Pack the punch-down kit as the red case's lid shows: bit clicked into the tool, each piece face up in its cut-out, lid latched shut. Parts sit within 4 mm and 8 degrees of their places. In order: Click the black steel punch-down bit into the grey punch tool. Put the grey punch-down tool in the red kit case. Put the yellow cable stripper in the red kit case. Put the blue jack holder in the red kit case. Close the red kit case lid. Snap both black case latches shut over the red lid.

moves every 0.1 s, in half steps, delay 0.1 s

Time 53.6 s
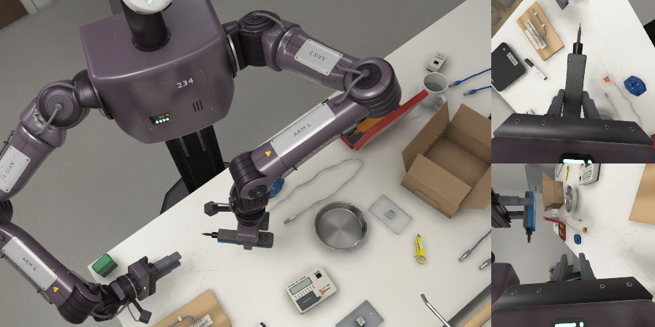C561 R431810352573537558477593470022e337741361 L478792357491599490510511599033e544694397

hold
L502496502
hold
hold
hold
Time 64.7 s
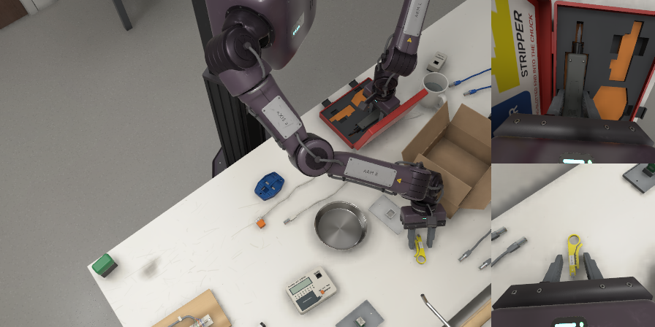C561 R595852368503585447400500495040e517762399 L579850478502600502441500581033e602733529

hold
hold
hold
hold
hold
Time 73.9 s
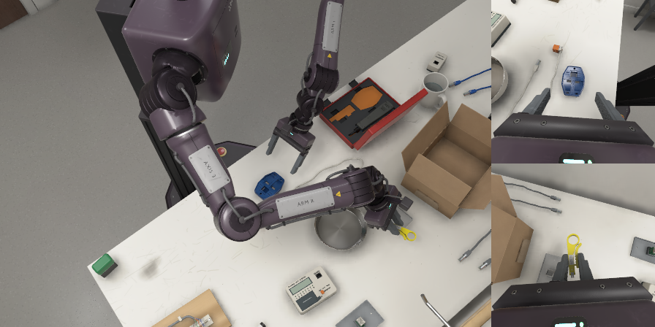C561 R576823372548584476456500410018e473750355 L496833427456577455428500570087e540745524

R498490504500484500500 L469514469487502513500
R500492504500490500500 L482510484491500507500
R500496504500494500500 L490506495496500504500
hold
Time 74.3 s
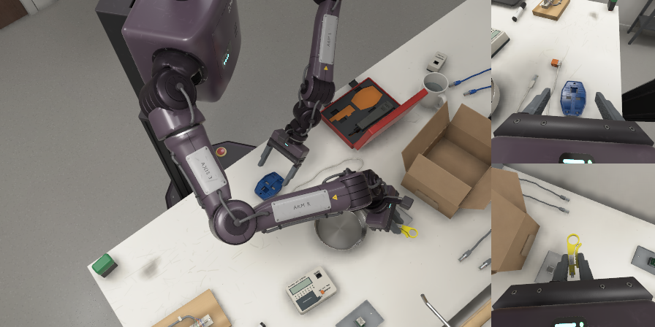C561 R576822372550584481464500407018e472748353 L492836422451571450429500570087e537749522

hold
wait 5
R500496504 L500500504
hold
L500498504
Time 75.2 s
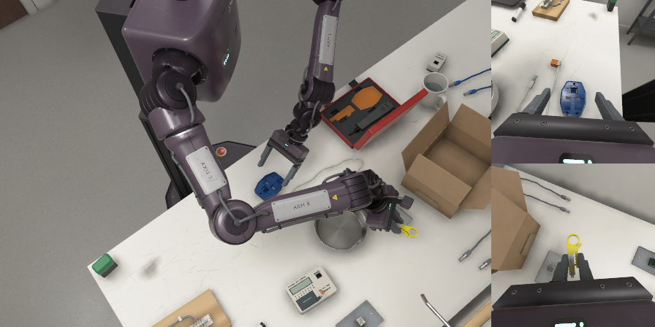C561 R576822372550584481464500407018e472748353 L492836422450571450429500570087e537749522

hold
hold
R498498502 L496518502
L492538501
L488544499
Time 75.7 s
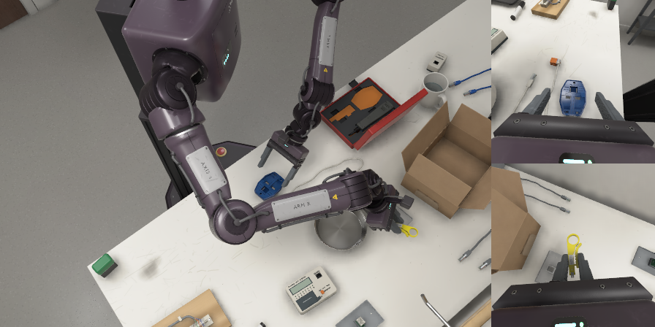C561 R576822372550584481464500407018e472748353 L491840422450571450429500570087e536751521

L488544495
L487540493
L487530493
L490520495
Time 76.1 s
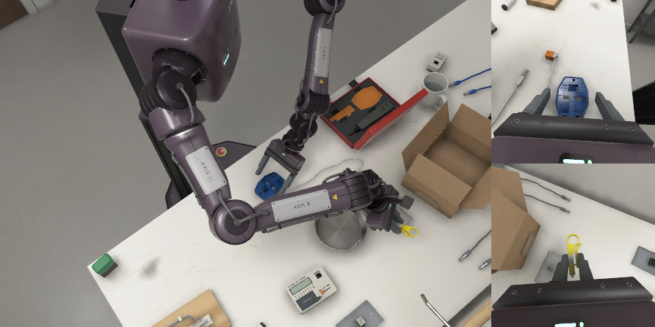C561 R576822372550584481464500407018e472748353 L489849420450571450429500571087e533756516

L496510498
L498502500
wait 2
L500498502500500500460
L500498502500500500460
L500498502498500500460
hold
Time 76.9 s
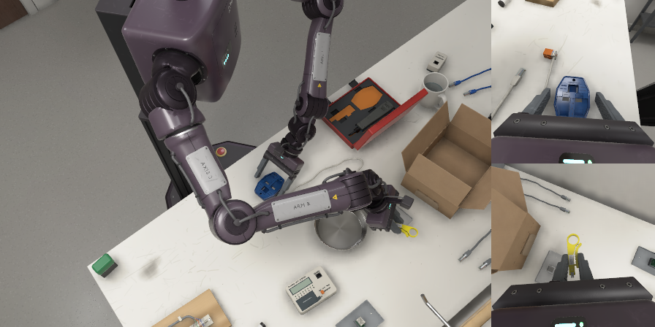C561 R576822372550584481464500407018e472748353 L488851420450571450429500570087e532757516

L498500502500500500500
L498500502500500500460
L498500502500500500460
L500500502500500500490
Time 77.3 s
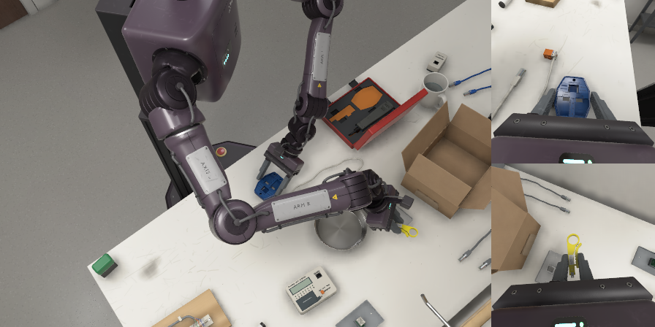C561 R576822372550584481464500407018e472748353 L488851419450571450429500571068e532757516

L500500502500500500490
L500500502500500500490
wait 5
L500486500500492500500
L504468498500484500500
L508450503500476500500
L515438510500468500500
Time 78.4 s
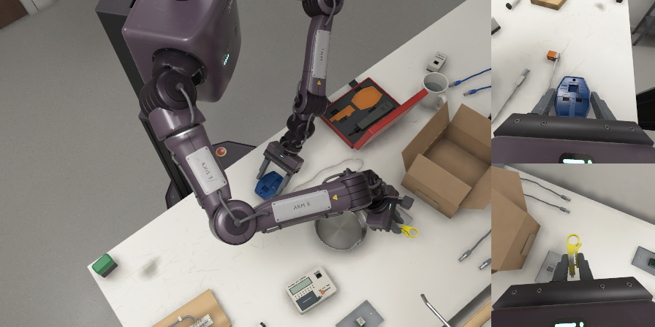C561 R576822372550584481464500407018e472748353 L489846419455571446423500564068e533756521

L520436520498464500500
L525440531498464500500
L530448539498464502500
L535456548500462502500
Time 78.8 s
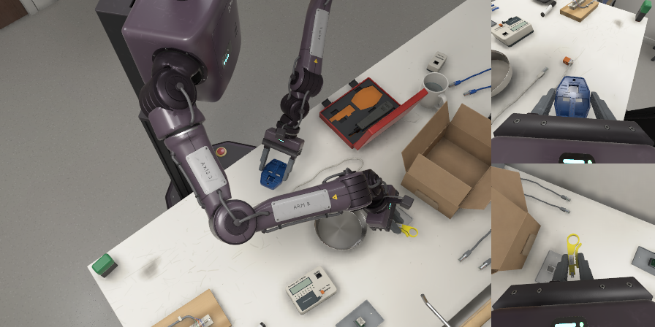C561 R576822372550584481464500407018e472748353 L495833424471571435409500541068e533753538

L537462552500462500500
R498498504 L536466556498462500500
R486504517 L536472558498464500500
R472510533 L536476560500464500500
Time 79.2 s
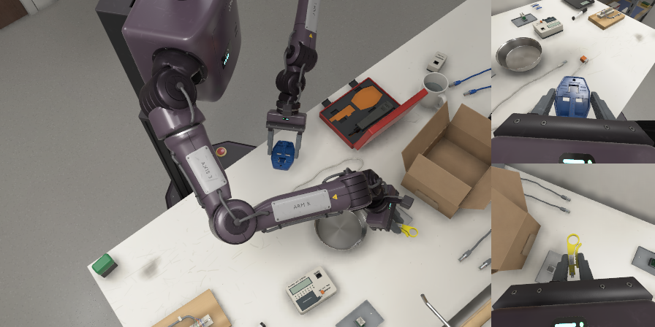C561 R576822373550584481464500407018e471749353 L503825436490570429401500513068e527748556

R458516554500494500500 L538478562500462500500e469472563
R448518571500488500500 L538482562500462500500
R439518582500482500500 L540484564500462498500
R439512588500476498500 L538488564500462498500
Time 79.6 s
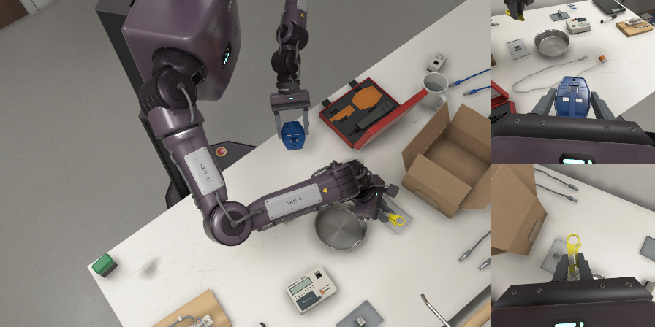C561 R566826386551584484470500405018e467751352 L512820450511570430401500484068e519742570

R440508590500472500500 L537490566498464500500
R442504591500472500500 L539492566498464500500
R444500593500472500500 L539494566500462500500
R446496595500472500500 L537494568500462498500
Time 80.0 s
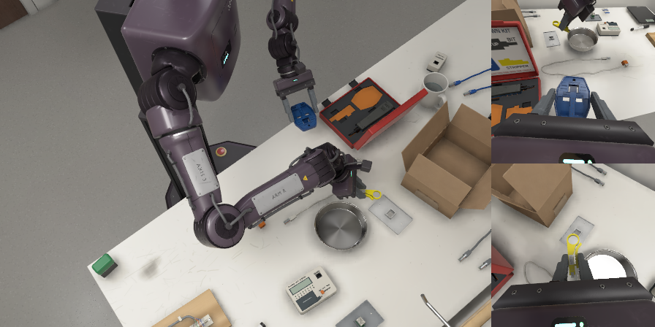C561 R553828406554584495490500400018e464752352 L521818465530570435410500457068e510737580

R448492595500472500500 L537496568500462498500
R448490597500474498500 L537498568500462498500
R450488597500474498500 L537500568500462500500
R456486598502472500500 L535502568500462500500
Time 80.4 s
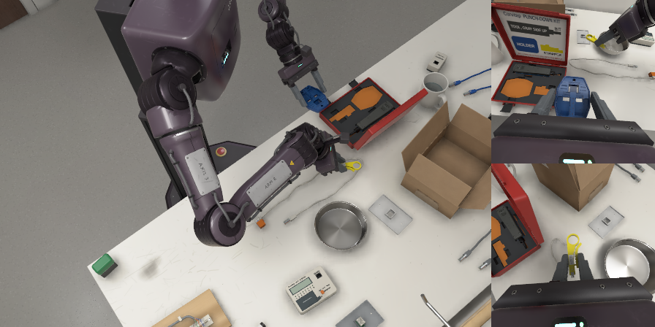C561 R542826427554584506511500401018e466755354 L529818480548570447426500433068e504732585

R462484601502472500500 L537504568500462498500
R465484601500472500500 L537506570500462498500
R471488604500472500500 L535508570500464500500
R479492604500472500500 L533508570500464500500
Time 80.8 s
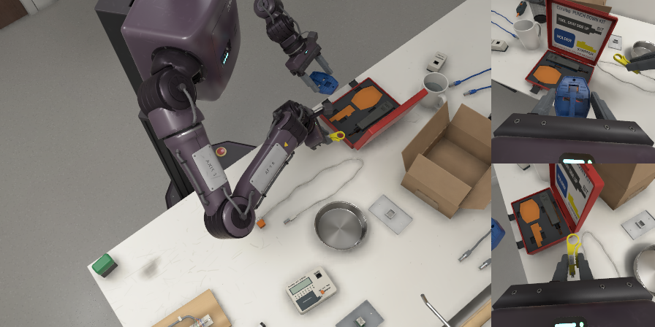C561 R534823450552584518533500405018e473760363 L538819496561570463448500414068e500730587

R493500604500474500500 L531510570500462498500
R508510601502474500500 L531514570502462498500
R527526589502474500500 L531516568500462500500
R543540573502476498500 L531516568500462500500
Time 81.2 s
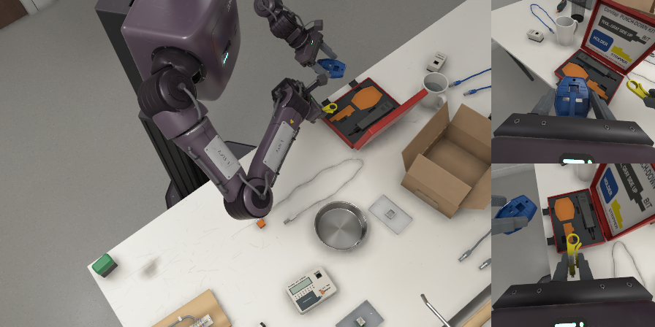C561 R534825473547584528551500414018e484764377 L545822512569570482475500403068e500729588

R549546549500484498500 L529518567502462500500e511502495
R547544529 L527522567502462500500
R539536516502498500500 L527526565500462498500
R527526507 L524530563500464498500
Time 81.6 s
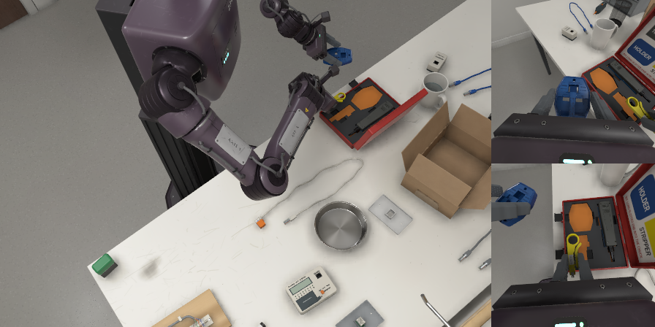C561 R544835484544584532559500419018e490765387 L552827527572570503504500400068e501730587

R516518502 L522534563500464500500
R508508499 L520538558500462500500
R502502498 L517544554502462500500
L513548550502462500500
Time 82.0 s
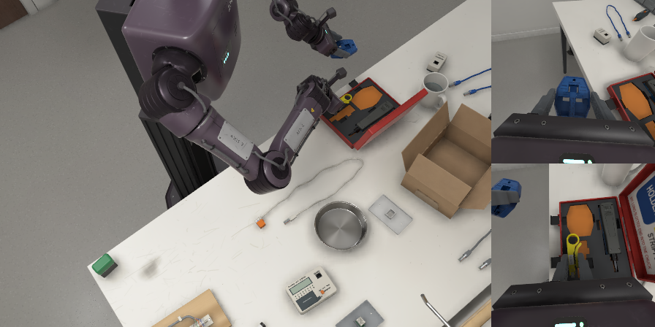C561 R548838485544584533560501420018e491765389 L558836541569569523532500405068e503734585

L508550539500466500500
L503548528500470500500
L500540516500476500500
L497530508500482500500
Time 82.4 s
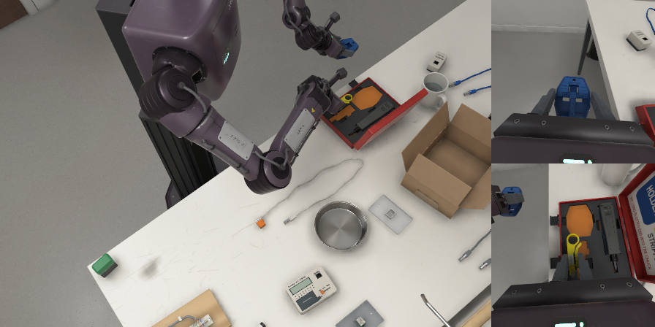C561 R548838485544584533560501420018e491765389 L560847549561569540554500416068e505742581

L495516506500490500500
L496506502500496500500
L498502498
hold
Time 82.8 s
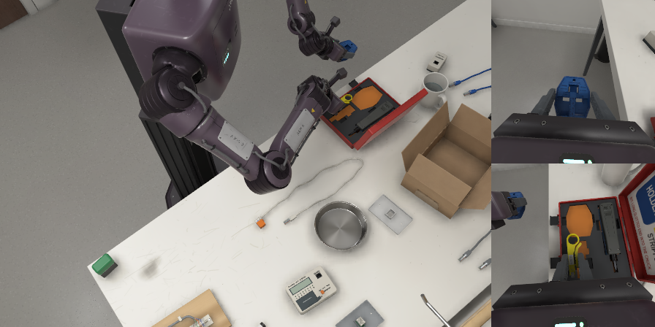C561 R548838485544584533559501420018e491765389 L560850550558569544560500420068e505744580

hold
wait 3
R496498496 L496496496
hold
hold
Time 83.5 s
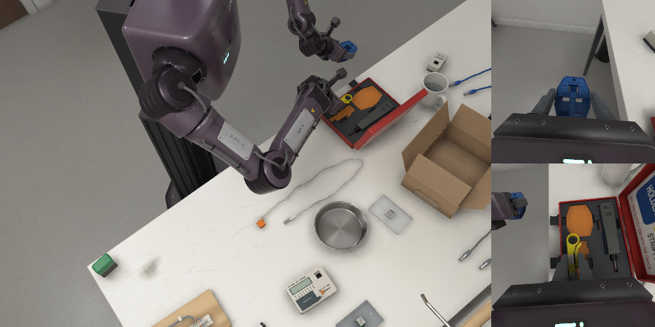C561 R548838484544584533559501420018e491765388 L560850550558569543560500420068e505744580

hold
R501508488498502500500
R502518478498504500500
R502524478500504500500
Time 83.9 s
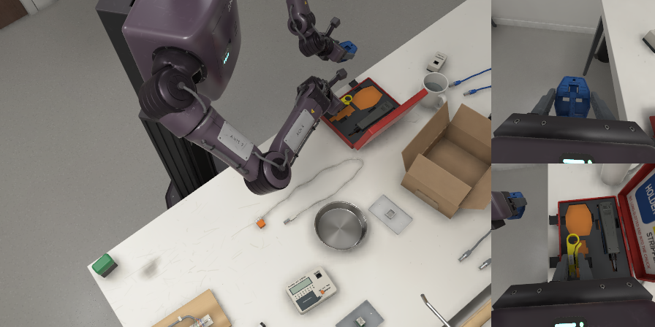C561 R548840483544584532559500419018e490765388 L560850550558569543560500420068e505744580

R502524482
R499516488500502498500
R496508496
hold
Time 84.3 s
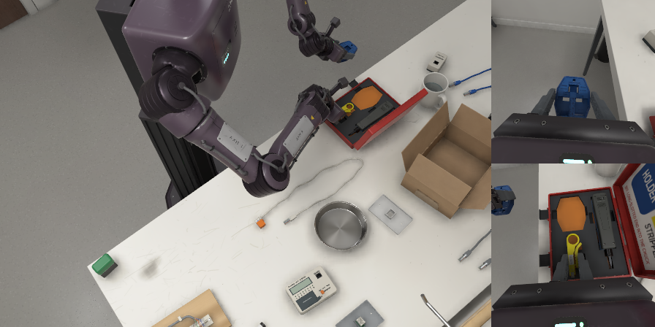C561 R549844480545584531557500418018e489765387 L560850550558569543560500420068e505744580

hold
hold
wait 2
R500500500500500502500
R500502502
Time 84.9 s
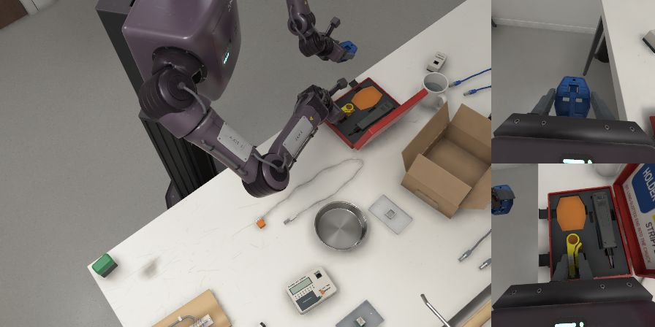C561 R549844480545584531557500418018e490765387 L560850550558569544560500420068e505744580

R500504502
R500504500
R498504498
R496506498
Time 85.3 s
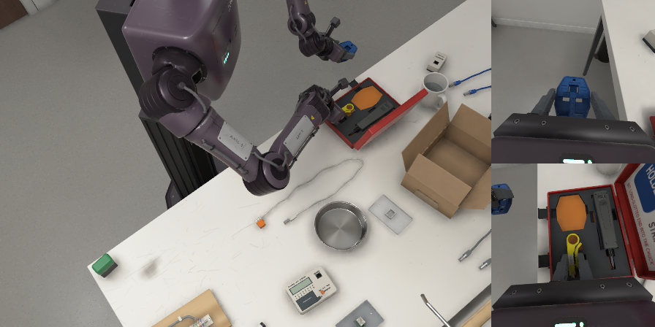C561 R549846480544584531557500418018e490766388 L560850550558569543560500420068e505744580

R498506498
R498504500
R498504500
R498504500
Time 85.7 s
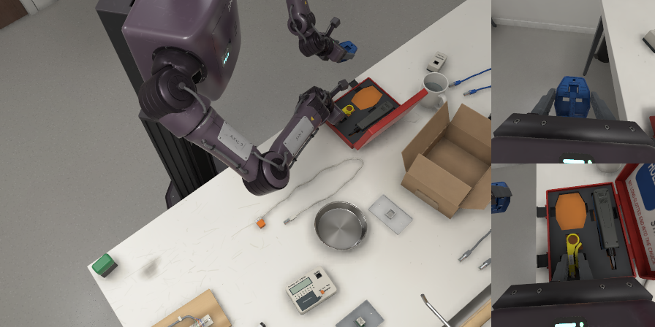C561 R549847480544584531557500418018e490766389 L560850550558569543560500420068e505744580

hold
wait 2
R498498498500500500510
R498498498500500500509
hold
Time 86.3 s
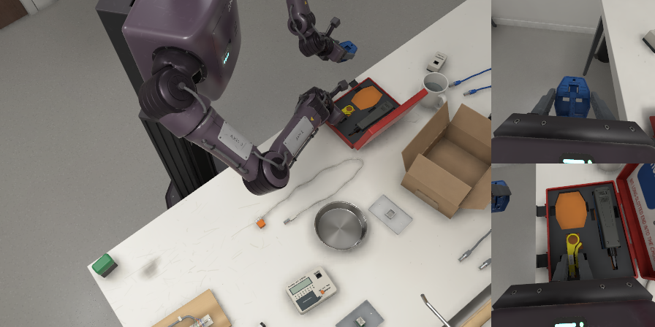C561 R549848480544584531557500418018e490766389 L560850550558569543560500420068e505744580

hold
R498488500
R496472502
R496460502
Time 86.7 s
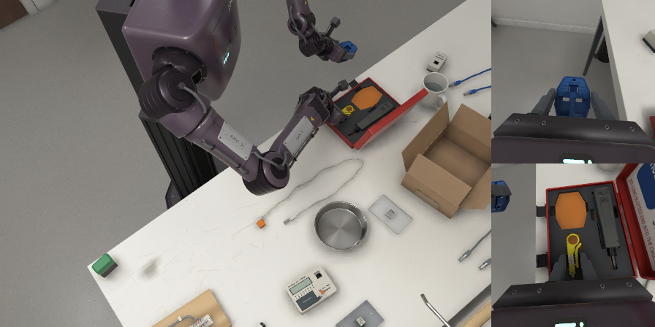C561 R549846480544584531557500418027e490765388 L560850550558569543560500420068e505744580

R494458503
R494466503
R496480502
R498490502
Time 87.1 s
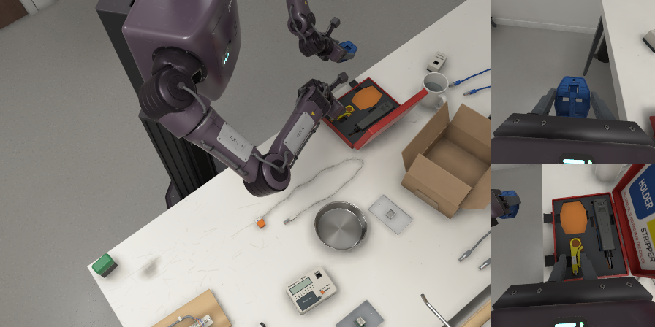C561 R548838481544584531557500418027e490764387 L560850550558569543560500420068e505744580

hold
hold
hold
R494486483 L492480497
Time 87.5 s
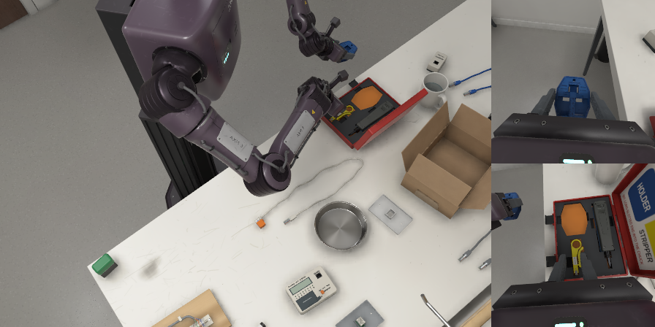C561 R548838481544584531557500418027e490764387 L560850550558569543560500420068e505744580

R491474467 L488460495
R486472442 L488440479
R480476420502500498500 L490430459
R475482407505502494500e449478414 L499436436
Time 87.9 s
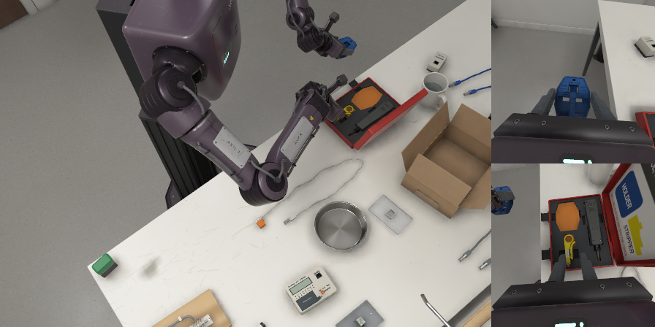C561 R546832469545584531557500418027e486761375 L558839545558569543560500420068e504739583

R472490405509504489500 L506450418
R467494406512504485500 L515466409
R467490408512504483500 L520480406
R468486418510504483500 L524492404
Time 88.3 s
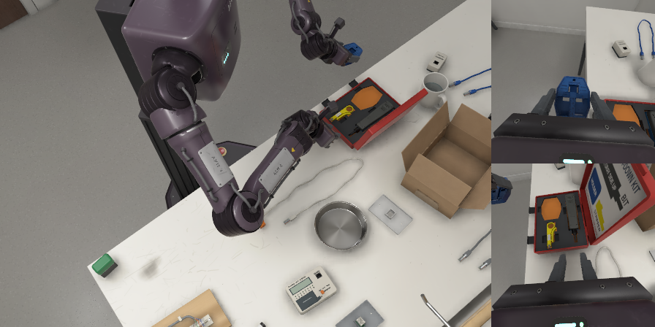C561 R539830448554576536554501416027e470754356 L561831526558569544560500420068e506749577

R469486432508504485500 L526500404
R473486449507502489500 L530510409
R480488464505502492500 L529520413
R488492479 L528530426
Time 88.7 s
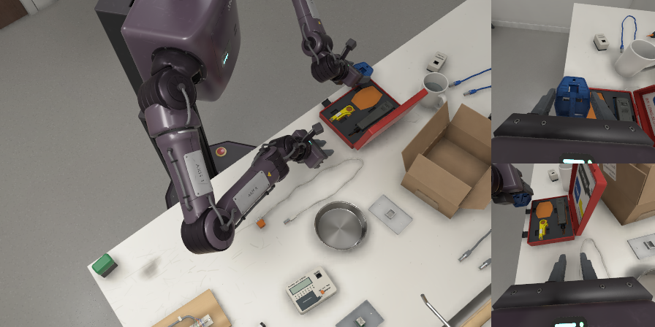C561 R534827436561570538553501415027e457748347 L568833506558569544560501420068e512761562

R493496489 L526534442498502500500
L520534464
L512530483
L505520494
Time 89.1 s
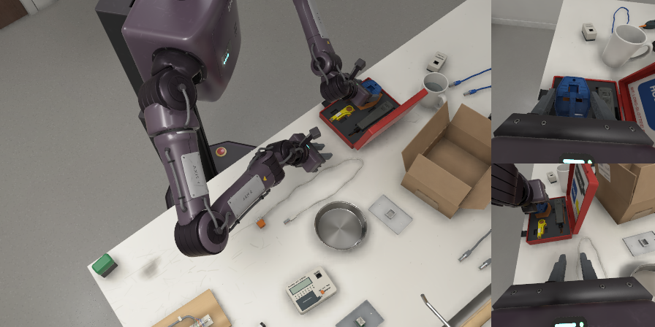C561 R533827435561569538553501415027e456747346 L573841497558569543560500420068e515766551

L502510498
hold
hold
hold
hold
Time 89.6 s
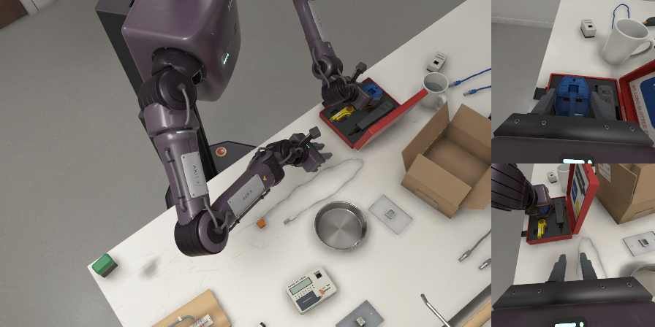C561 R533827435561569538553501415027e456747346 L574842496558569543559500420068e516766550

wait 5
L500500502
R498500502
hold
L498498502
hold
hold
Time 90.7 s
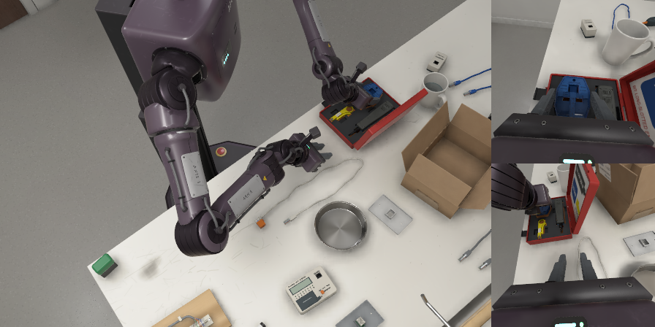C561 R533827435561569538553501415027e456747347 L574843497558569543559500420068e515766551

L496500502
hold
L496502502
L498504502
L498506502
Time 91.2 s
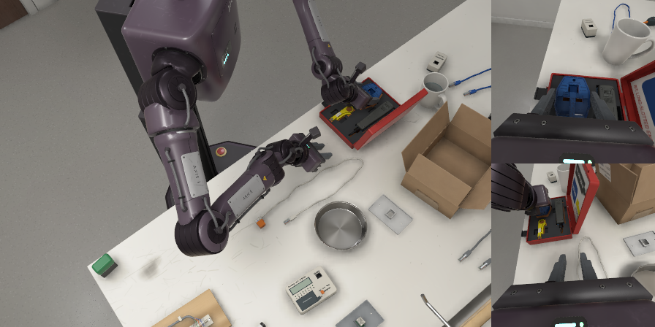C561 R533827435561569538553501415027e456747347 L573843497558569543559500420068e515766551

L498506500
L498506500
L498504502
L498504502
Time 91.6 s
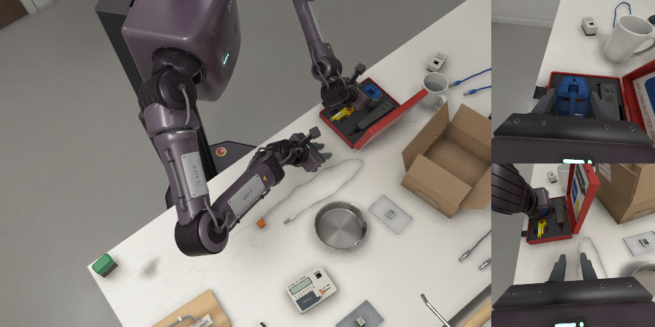C561 R533827435561569538553501415027e456747347 L573845497558569543559500420068e516766550

hold
L498500500
hold
hold
L500500500502500500510
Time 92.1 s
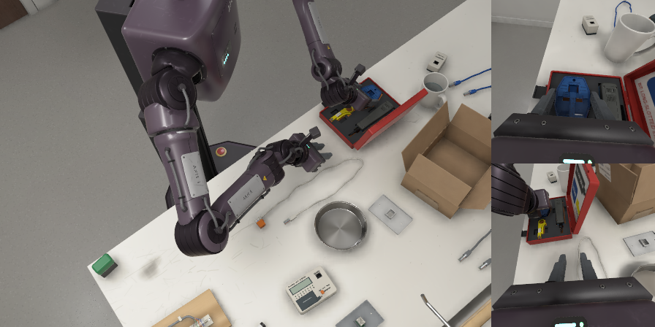C561 R533827435561569538553501415027e456747347 L573846497558569543559500420068e516766550

L500500500502500500507
L498498500500500500500
hold
L498488502
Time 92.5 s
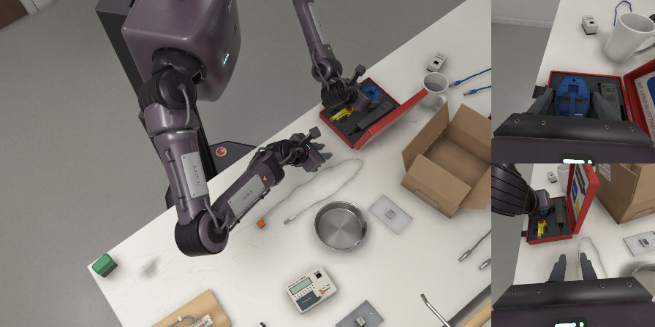C561 R533827435561569538553501415027e456747347 L573846497558569543559501420078e516767549

L498472504
L495460506
L495458508
L495466506
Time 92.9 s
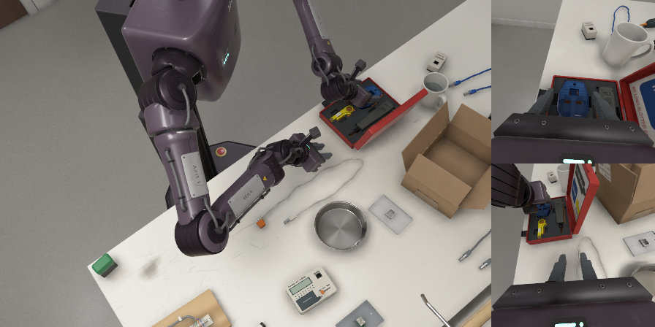C561 R533827435561569538553501415027e456747347 L573838498558569543559501420075e515765553

L496480504
L496492502
hold
hold
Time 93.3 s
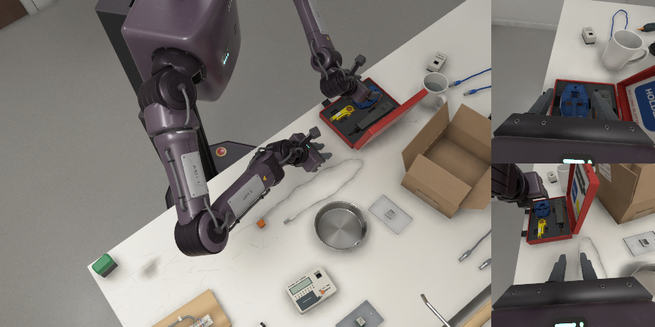C561 R533827435561569538553501415027e456747347 L572836498558569543559501420075e514765554

R479502508500502500540 L500494500500506500470
R458506516500504500540 L502490496500514500500
R433506525500506498540 L503486494500522500500
R416500538500508498540 L503484490500530500500
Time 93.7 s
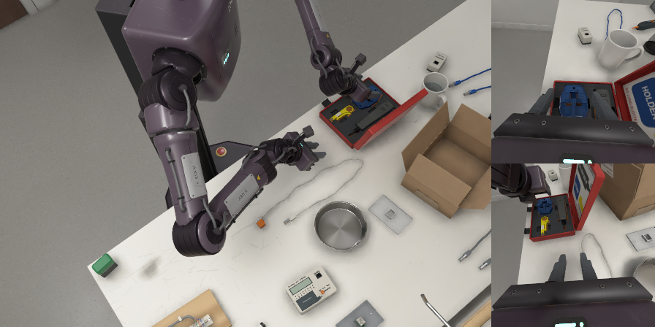C561 R525828438562569537550501414041e453749347 L573834497562569537551501414059e516762557

R413486547500508500540 L503482490500534500500
R422470554500508500540 L503480490500534500500
R454448554500510500540 L503480488500534502500
R495432550500510500500e525536531 L503482488500536502500
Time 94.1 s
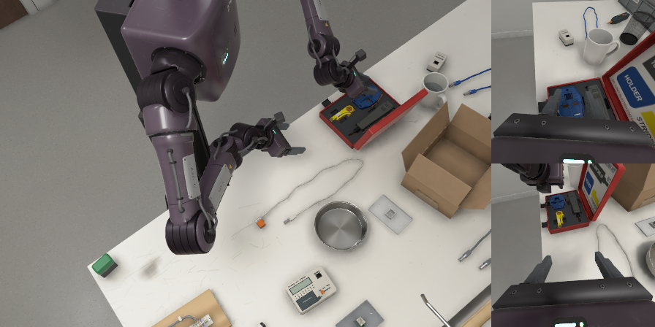C561 R509821449564569533545501410099e449757351 L574830495569569520527501404045e519752563

R543438535500510500500 L503482488500536500500
R581456514500510500500 L503482490500534500500
R601478496500510498500 L501482488500534502500
R602494484500508498500 L499480488500536502500
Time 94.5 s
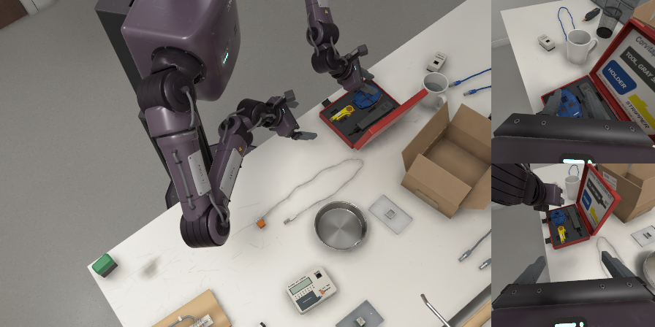C561 R525812453567569527538500407110e457760355 L575826492572570501500501400045e522741568

R599508478500508500500 L497478488500536500500
R595516476500508500500 L497480488500534500500
R587520475502508500500 L499480488500534500500
R575520476502506500500 L499480490500536500500
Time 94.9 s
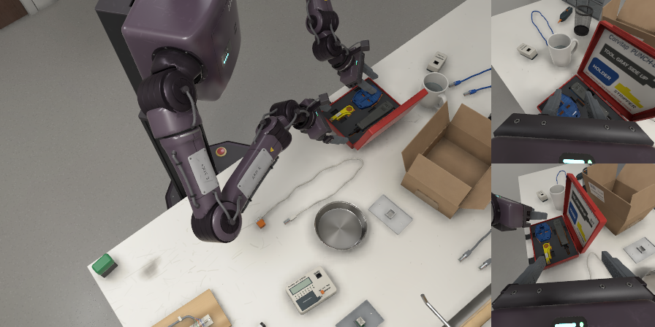C561 R547815448568569523532501405110e463762359 L575822490569570482474502404045e520734573

R556518482500506500500 L499480490500536500500
R540514486 L497480488500536500500
R523508490500502500500 L495480487500536500500
R511504495 L495480487500534500500
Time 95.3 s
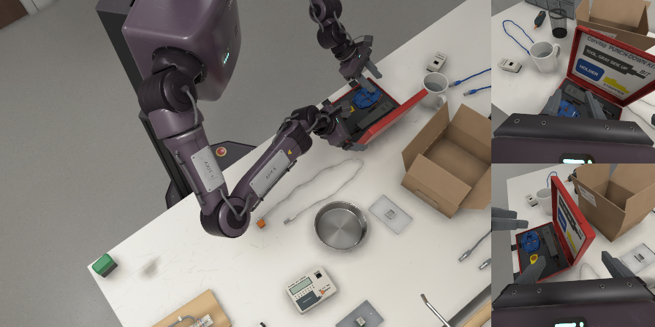C561 R557818445569569521529501404110e466763362 L575818487561570464448502415045e517729578

L497480490500534500500
L497480490502534500500
L497482490502532500500
L497484492500526500500
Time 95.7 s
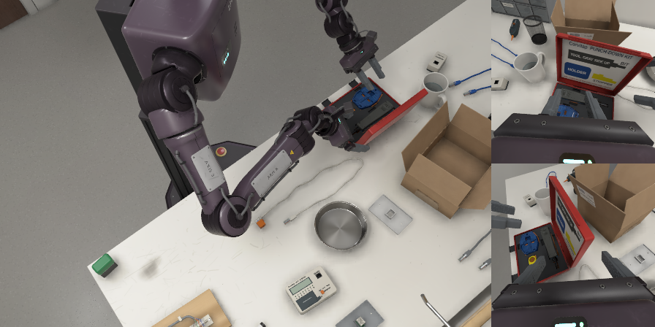C561 R557819445569569521529501404110e467763362 L575814485550571450428502431045e514725580

L497488494500520500500
L496490496500516500500
L496494498500510500500
L498496498500504500500
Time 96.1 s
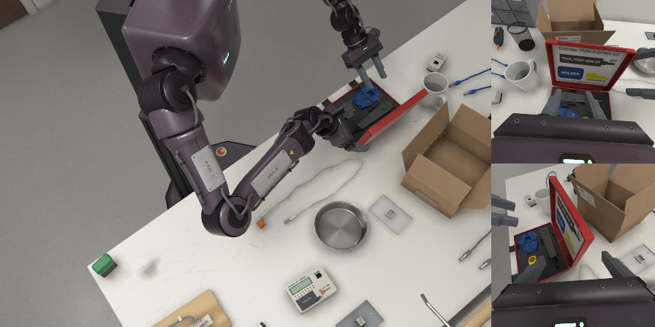C561 R557819445569569521529501404110e467763362 L574812484544571444420502440045e514724581

hold
R498498498
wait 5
R496498498 L496498498
hold
